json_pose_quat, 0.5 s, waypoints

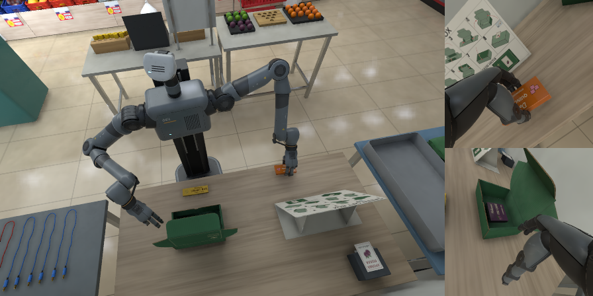R 458 -256 936, 0 0 -100, 78 63 0, 96, tips 16 -13 122, 29 106 124, 6 107 125, -13 40 67. L 357 514 839, 0 0 -100, -98 17 0, 53, tips 18 -12 124, 27 -81 125, 6 -81 124, -14 -43 57. Base. Camera 846 36 1975, -54 12 -83, 26 96 -4
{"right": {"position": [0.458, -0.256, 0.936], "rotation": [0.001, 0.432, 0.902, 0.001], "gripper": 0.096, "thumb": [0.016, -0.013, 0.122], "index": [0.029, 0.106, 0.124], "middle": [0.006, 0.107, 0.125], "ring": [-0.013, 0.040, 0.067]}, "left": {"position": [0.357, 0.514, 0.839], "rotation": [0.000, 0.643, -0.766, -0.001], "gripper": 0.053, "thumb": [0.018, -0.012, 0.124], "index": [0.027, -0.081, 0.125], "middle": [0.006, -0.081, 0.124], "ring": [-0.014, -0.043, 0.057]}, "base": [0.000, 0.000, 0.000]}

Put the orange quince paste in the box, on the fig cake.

{"right": {"index": [0.029, 0.106, 0.123], "middle": [0.006, 0.107, 0.124]}, "left": {"position": [0.373, 0.486, 0.914], "rotation": [-0.001, 0.645, -0.764, 0.001], "gripper": 0.038, "thumb": [0.019, -0.031, 0.121], "index": [0.026, -0.071, 0.124], "middle": [0.006, -0.073, 0.123], "ring": [-0.013, -0.043, 0.057]}}
